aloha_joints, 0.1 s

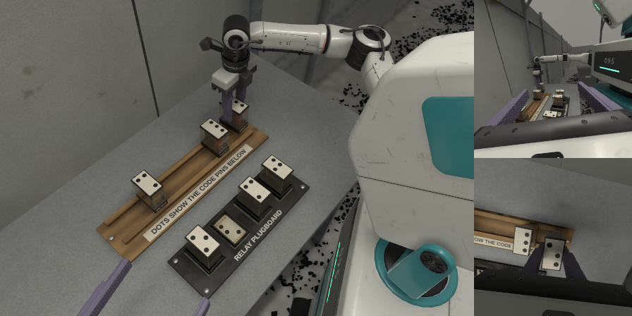R joints 94 68 -91 87 -88 93 37, 475 -442 114, 0 0 -100, -30 -95 0, 44. L joints 30 39 -3 110 128 -82 137, 384 114 322, -9 -99 -7, -99 9 5, 128. Torso joints 373. Base. Camera 236 230 878, 18 -55 -81, -94 -35 2
[0.522, 0.687, -0.055, 1.927, 2.231, -1.424, 2.383, 1.00, 1.645, 1.189, -1.587, 1.521, -1.544, 1.619, 0.643, 0.34, 0.373, 0.000, 0.000, 0.000]

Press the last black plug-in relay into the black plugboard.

[0.529, 0.689, -0.054, 1.928, 2.233, -1.423, 2.391, 1.00, 1.756, 1.172, -1.572, 1.527, -1.503, 1.738, 0.409, 0.26, 0.370, 0.000, 0.000, 0.000]
